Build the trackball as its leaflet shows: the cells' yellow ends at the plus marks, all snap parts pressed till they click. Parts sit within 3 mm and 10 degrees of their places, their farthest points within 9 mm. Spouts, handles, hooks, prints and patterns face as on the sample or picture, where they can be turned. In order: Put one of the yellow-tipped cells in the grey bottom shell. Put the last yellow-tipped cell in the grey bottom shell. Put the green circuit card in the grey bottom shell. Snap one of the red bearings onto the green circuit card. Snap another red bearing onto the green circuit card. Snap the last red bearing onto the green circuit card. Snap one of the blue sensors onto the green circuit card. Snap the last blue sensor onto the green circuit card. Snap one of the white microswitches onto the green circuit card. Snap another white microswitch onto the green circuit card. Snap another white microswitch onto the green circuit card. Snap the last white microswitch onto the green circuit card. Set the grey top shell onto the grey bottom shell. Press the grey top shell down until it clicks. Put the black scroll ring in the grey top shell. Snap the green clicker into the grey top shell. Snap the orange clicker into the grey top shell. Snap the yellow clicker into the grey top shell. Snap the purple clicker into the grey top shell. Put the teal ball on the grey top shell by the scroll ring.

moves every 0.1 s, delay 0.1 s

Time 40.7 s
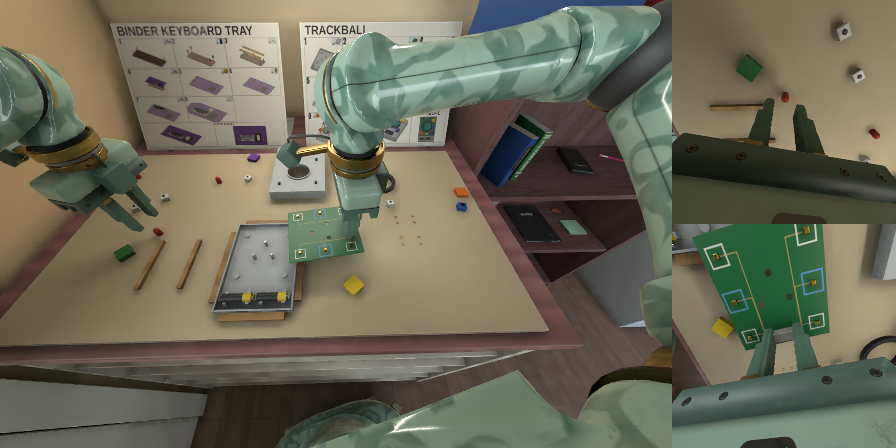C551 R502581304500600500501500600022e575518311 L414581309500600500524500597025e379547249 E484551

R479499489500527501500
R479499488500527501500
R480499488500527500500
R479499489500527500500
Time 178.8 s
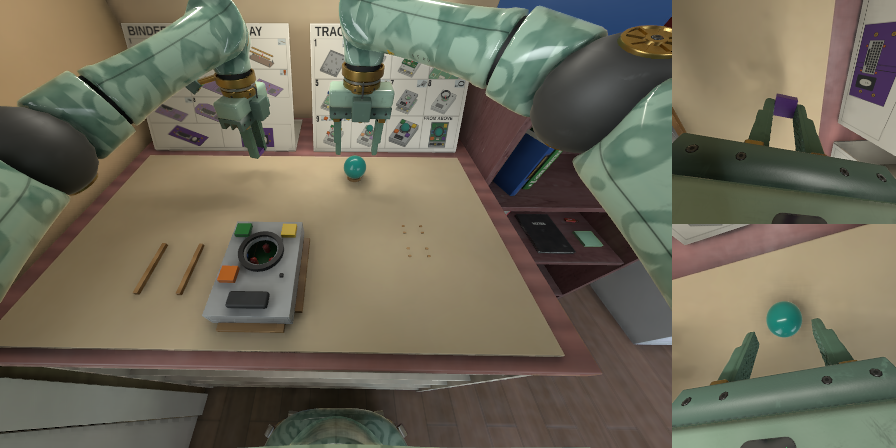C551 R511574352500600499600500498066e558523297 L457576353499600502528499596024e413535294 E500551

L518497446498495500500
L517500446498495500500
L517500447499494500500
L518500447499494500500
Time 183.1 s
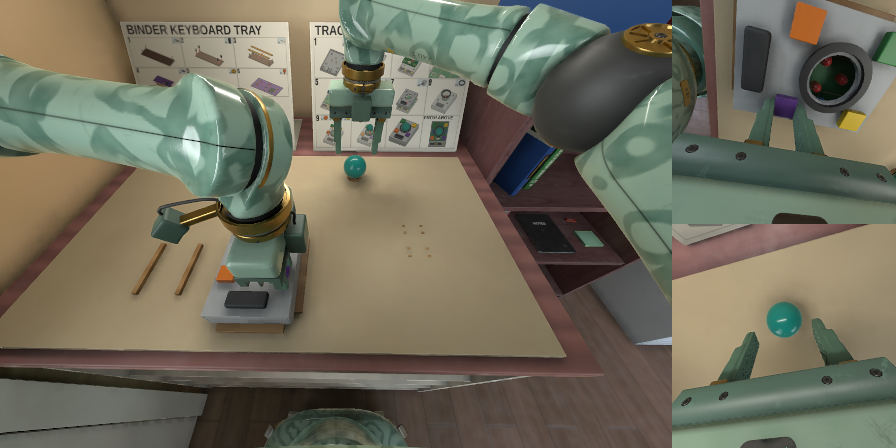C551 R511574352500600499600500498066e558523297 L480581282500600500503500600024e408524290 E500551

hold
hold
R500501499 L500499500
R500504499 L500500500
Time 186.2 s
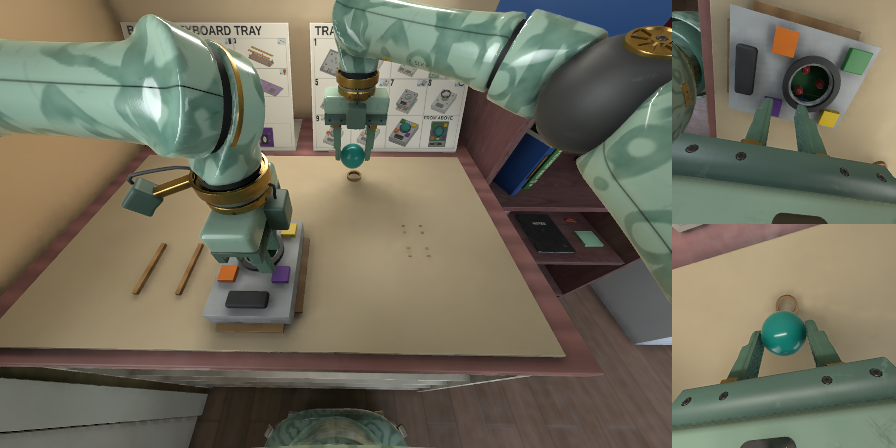C551 R505571344501600500600499497051e559520296 L470575291500600501503499600028e397523284 E500551

R469491456 L458500533
R468497455 L458500534e474515482
R468499455 L458500534500501500500
R468500455 L458500534
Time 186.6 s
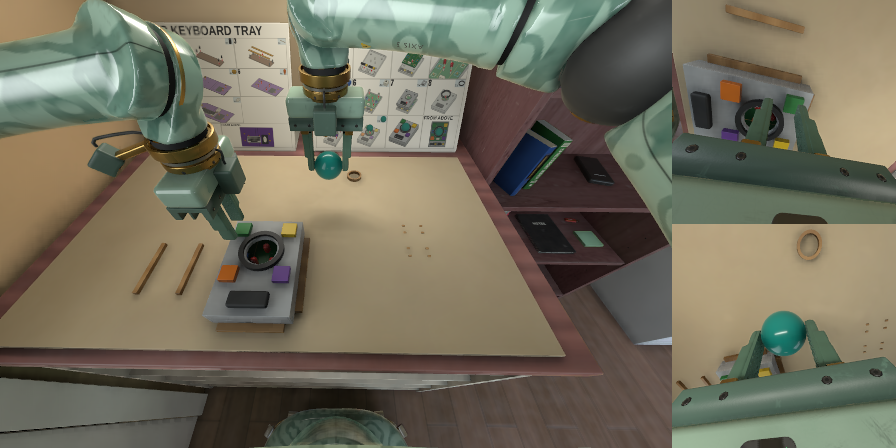C551 R491569325501600500600499497051e557514295 L452575306501600500503500600028e385529276 E500551

R468500455 L459500533
R468500454 L463501530
R468501455 L468503526
R471506459 L480505516
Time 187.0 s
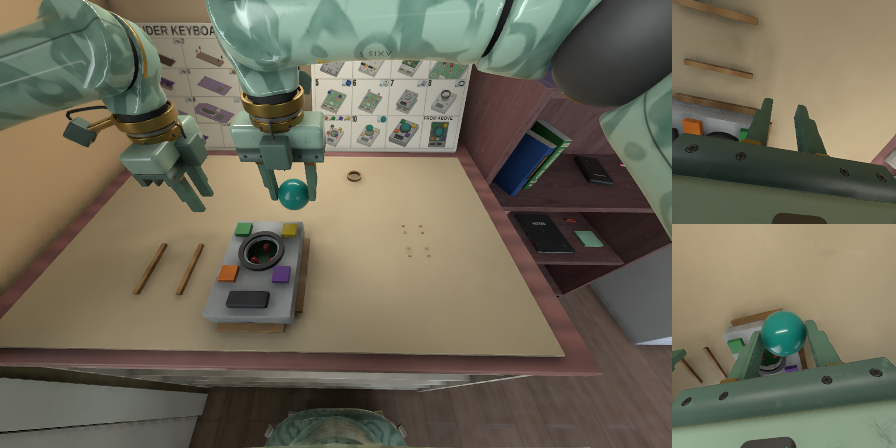C551 R479569308501600499600499497051e547509292 L437576318501600500504500600028e381533272 E500551

R475510464 L491506508
R483512475 L497505503
R491511487 L500502500
R497507495
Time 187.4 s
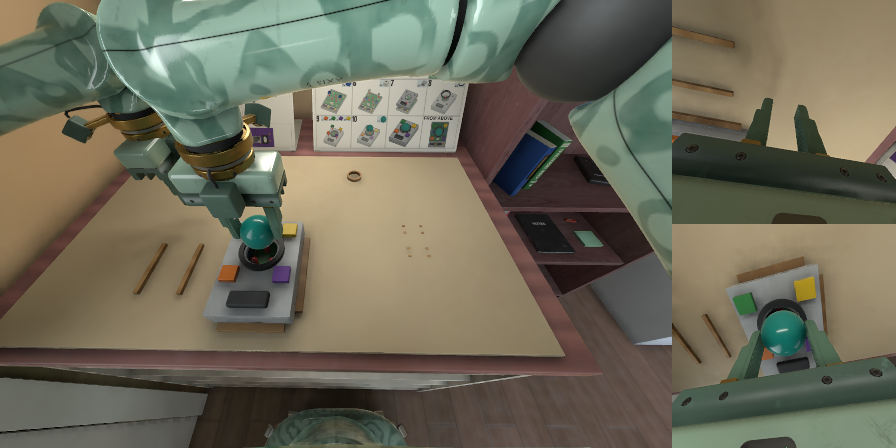C551 R469574294501600499600499497051e540510290 L433578322500600500504500600028e381534272 E500551

L501500500
hold
hold
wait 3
R500501500
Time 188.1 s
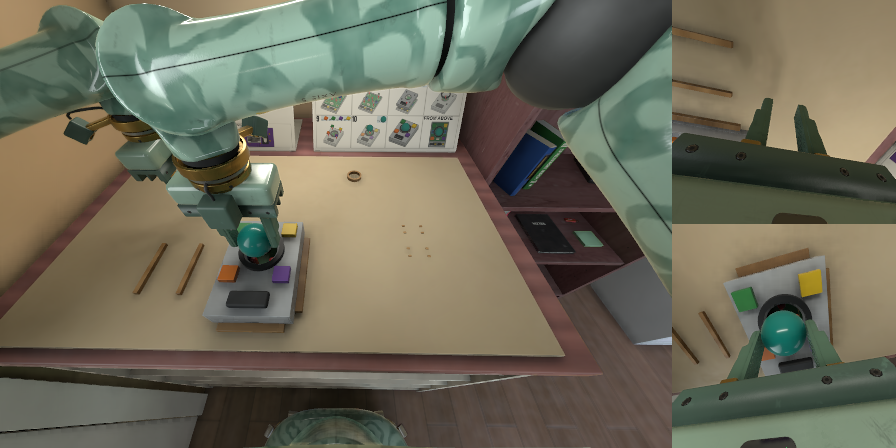C551 R469575294501600499600499497051e540510291 L433579322500600500504500600028e381534272 E500551

R501502500
R501504500
R501506500
R500506499
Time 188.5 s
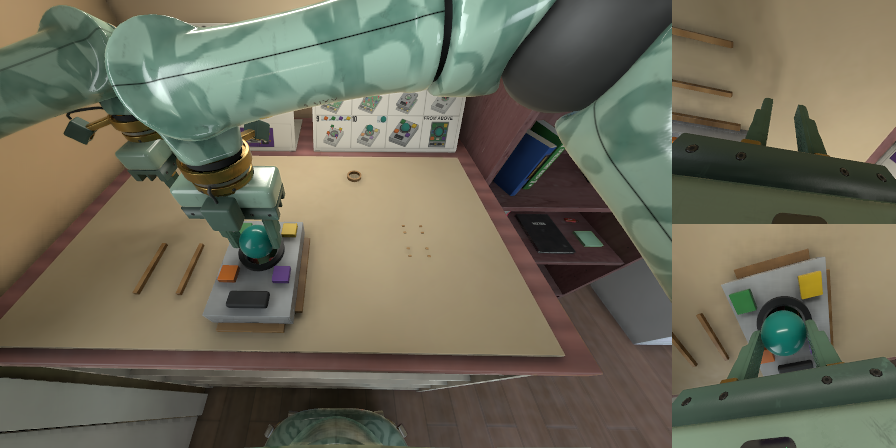C551 R469578294501600499600499497051e540512291 L433579322500600500504500600028e381534272 E500551

R500505499500499501500
R500505499
R500504500
R500503499
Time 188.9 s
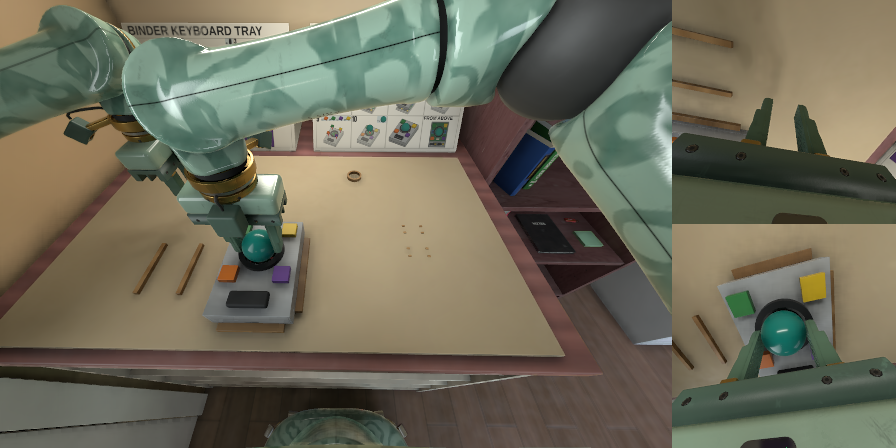C551 R469580294500600499600500498051e540513292 L433579322500600500504500600028e381534272 E500551

hold
hold
hold
R500500500500500500510
R500500500500500500508
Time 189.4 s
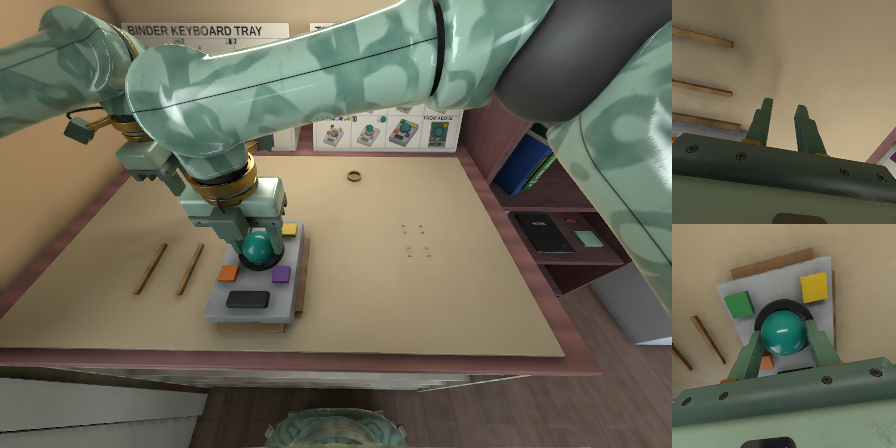C551 R469580294500600499600500498061e540514292 L433579322500600500504500600028e381534272 E500551

hold
hold
R501498499
R501495499
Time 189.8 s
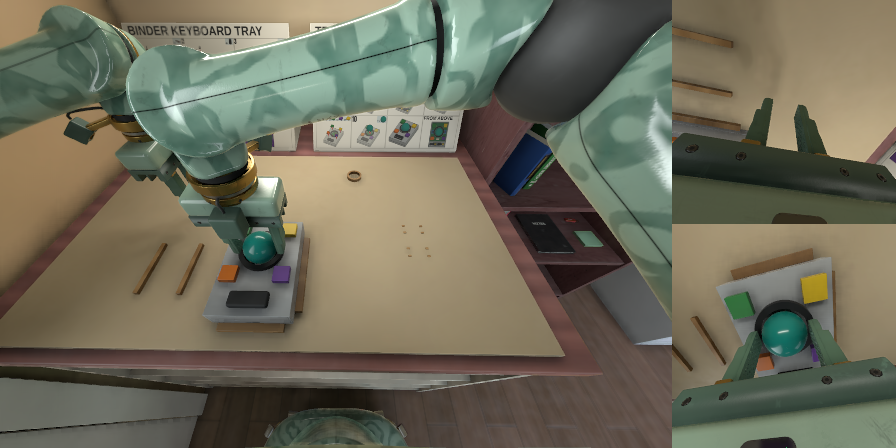C551 R469580294500600499600500498059e540513292 L433579322500600500504500600028e381534272 E500551

R500487499
R500477499
R505469499
R514466500
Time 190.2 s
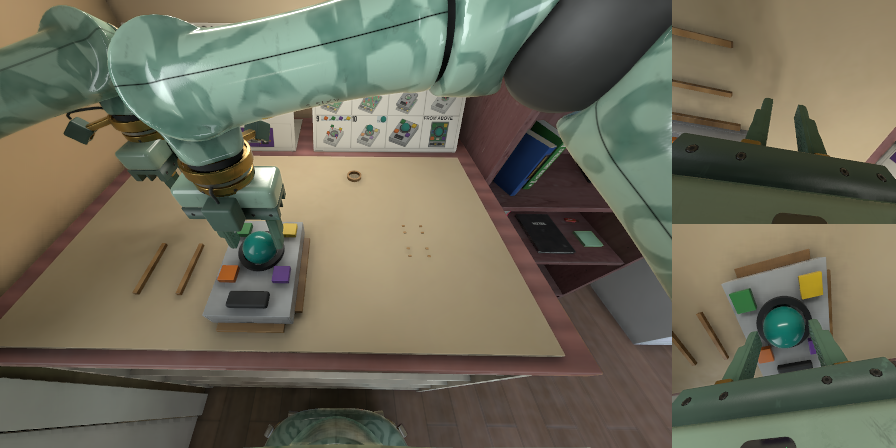C551 R469573294500600499600500498059e542508290 L433579322500600500504500600028e381534272 E500551

R525470500
R536480499
R535490499
R525496499
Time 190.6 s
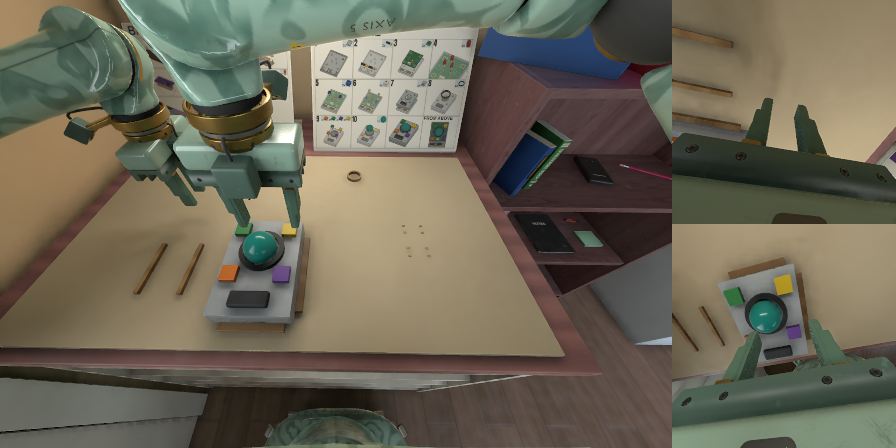C551 R483562294499600499600501498059e555502289 L433579322500600500504500600028e380534272 E500551

R514499499500500499500
hold
hold
hold
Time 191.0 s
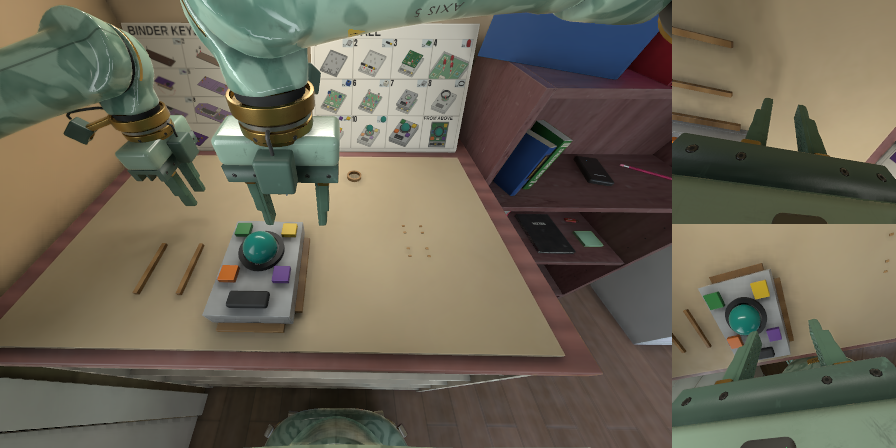C551 R486562294500600499600500498059e558501289 L433579322500600500504500600028e381534272 E500551

hold
hold
hold
hold
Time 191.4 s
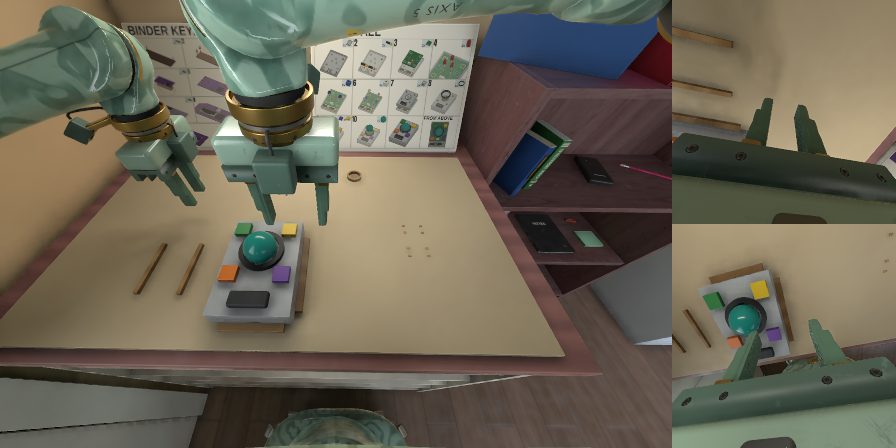C551 R486562294500600499600500498059e558501289 L433579322500600500504500600028e381534272 E500551

hold
hold
hold
hold
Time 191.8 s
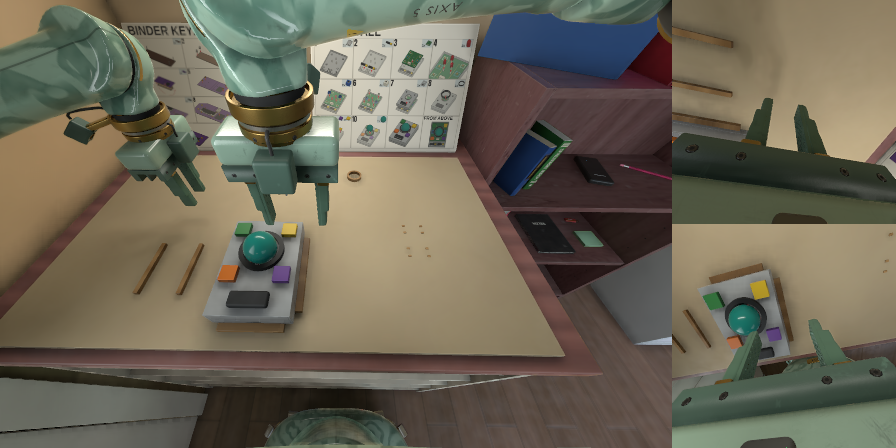C551 R486562294500600499600500498059e558501289 L433579322500600500504500600028e381534272 E500551

done
